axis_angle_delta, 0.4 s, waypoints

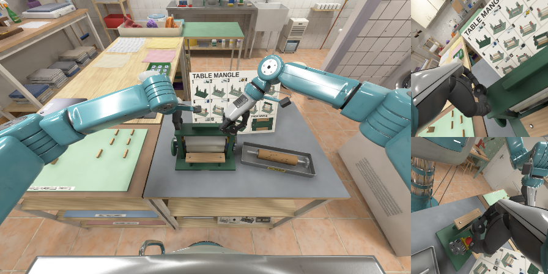R 483 -98 190, 0 -1 -100, -36 93 -1, 15, tips 16 25 107, 18 66 108, 6 44 67. L 524 101 191, 0 1 -100, -100 -10 0, 16, tips 18 -25 107, 17 -67 108, 6 -44 66. Base. Head 0 50. Camera 116 0 594, 64 0 -77, 0 -100 0

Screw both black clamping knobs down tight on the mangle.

right position: 0.1 -0.2 0.0; rotation: 0.01 0.00 -1.00 40.9; gripper: 0.0; thumb: 0.1 0.5 -0.2; index: 0.1 -0.7 -0.3; middle: 0.0 0.0 -0.3
left position: 0.1 -0.1 -0.1; rotation: -0.01 0.00 -1.00 40.3; gripper: 0.1; thumb: 0.0 -0.3 -0.2; index: 0.1 0.8 -0.3; middle: 0.0 -0.1 -0.3
base: 0.0 0.1 0.0
head: -0.9 -0.1
